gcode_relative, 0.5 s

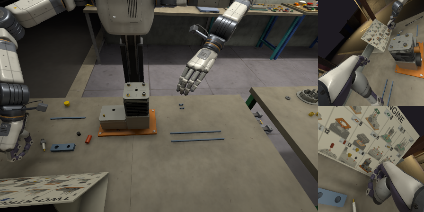R 693 -367 79, 6 -3 -100, 98 -19 6, 1, tips 18 34 106, 18 57 108, 6 44 63, -10 42 56, -22 42 51. L 547 252 272, 12 -12 -98, -69 70 -17, 96, tips 15 19 119, 21 -112 121, 4 -112 122, -12 -113 118, -28 -111 98. Base. Camera 993 80 626, -69 10 -72, 9 99 5

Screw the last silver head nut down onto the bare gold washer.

T1 G91 G1 X-33.2 Y85.2 Z43.9 A-0.1 B0.7 C20.9 S0.0
